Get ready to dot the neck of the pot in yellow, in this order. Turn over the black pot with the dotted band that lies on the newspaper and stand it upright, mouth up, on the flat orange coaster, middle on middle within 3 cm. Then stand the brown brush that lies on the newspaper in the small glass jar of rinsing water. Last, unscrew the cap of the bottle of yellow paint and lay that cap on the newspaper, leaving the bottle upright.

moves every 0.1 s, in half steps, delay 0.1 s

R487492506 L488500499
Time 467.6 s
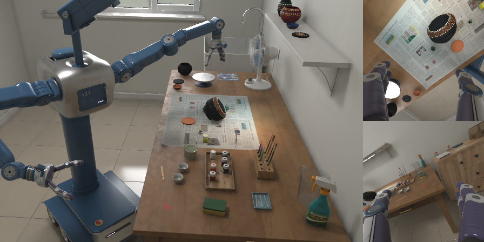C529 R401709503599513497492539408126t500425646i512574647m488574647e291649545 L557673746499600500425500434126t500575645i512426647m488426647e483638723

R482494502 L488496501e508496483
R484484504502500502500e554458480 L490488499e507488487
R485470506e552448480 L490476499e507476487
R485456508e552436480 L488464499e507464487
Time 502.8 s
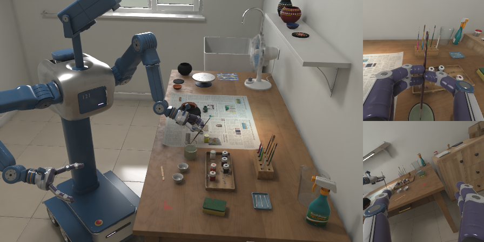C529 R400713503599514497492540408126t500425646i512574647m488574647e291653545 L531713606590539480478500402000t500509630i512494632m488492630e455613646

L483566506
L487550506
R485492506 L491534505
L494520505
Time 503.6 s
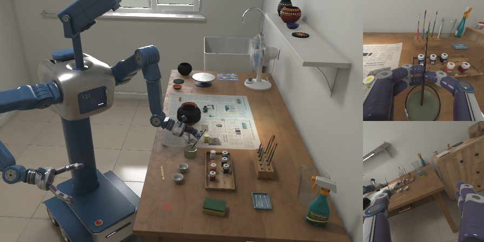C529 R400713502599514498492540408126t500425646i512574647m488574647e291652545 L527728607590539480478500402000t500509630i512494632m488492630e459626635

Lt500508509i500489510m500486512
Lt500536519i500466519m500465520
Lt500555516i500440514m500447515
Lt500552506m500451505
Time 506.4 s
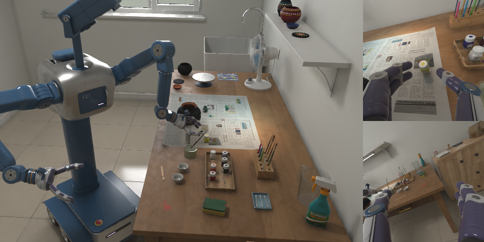C529 R401713503599514498492540408126t500425646i512574647m488574647e291652545 L528735641585552510496525403048t500534645i512469646m488469646e477625659

hold
L507502505
L517512508
L529524511
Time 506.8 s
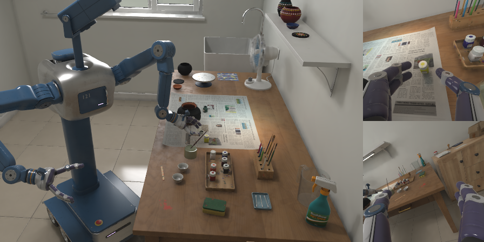C529 R400713502599514498492540408126t500425646i512574647m488574647e291652545 L529735641585552510496525403048t500533645i512468646m488469646e477625659

L542536513
L544536513
L538530512
L527520509
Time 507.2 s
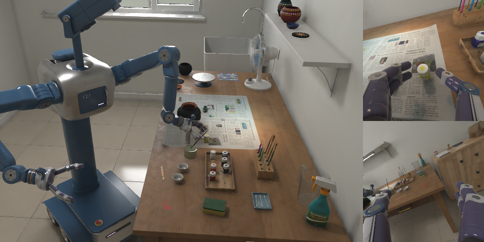C529 R401713502599514498492540408126t500425646i512574647m488574647e291652545 L537743643584553511496525403048t500533645i512468646m488469646e484633663

L517512508
L509506507
hold
hold
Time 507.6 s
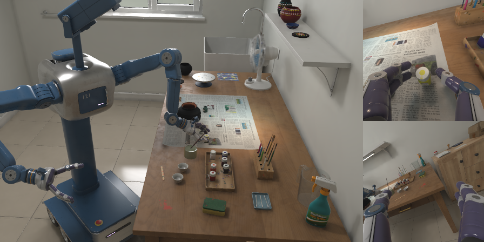C529 R401713502599514498492540408126t500425646i512574647m488574647e291652545 L541746643585552510496525403048t500533645i512468646m488469646e486637664

hold
Rt500511500i500488500m500488500 Lt500488500i500511500m500511500
Rt500512500
Rt500511499i500490499m500490499 Lt500488500i500512500m500511500
Rt500507499i500490499m500490499 Lt500498500i500501500m500501500
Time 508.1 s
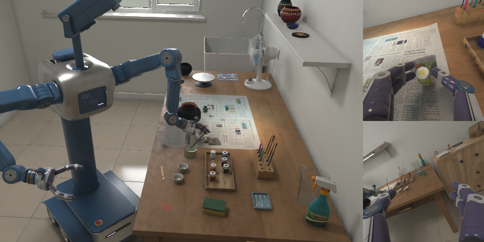C529 R400713502599514498492540408110t500436646i512562647m488562647e291652545 L541746643585552510496525403029t500523645i512477646m488477646e486637664

Rt500506500i500489500m500489500 Lt500493498i500505499m500505499
Rt500506500i500488500m500488500 Lt500498500i500501500m500501500
Rt500506500i500488500m500488500 Lt500492498i500506499m500506499
Rt500507500i500488500m500488500 Lt500488496i500509498m500511497
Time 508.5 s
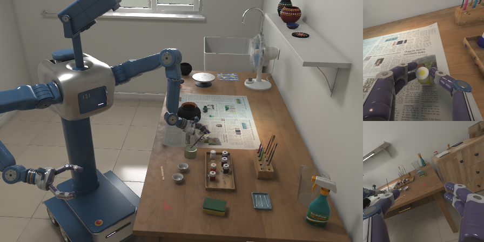C529 R401713502599514498492540408089t500444646i512550647m488550647e291652545 L541746643585552510496525403022t500519645i512481646m488479646e486637664

Rt500508500i500488500m500488500 Lt500486494i500510496m500513495
Rt500509500i500488500m500488500 Lt500486495i500509497m500515495
Rt500509500i500495500m500495500 Lt500488496m500516495
Rt500509500i500495500m500495500 Lt500490497i500502500
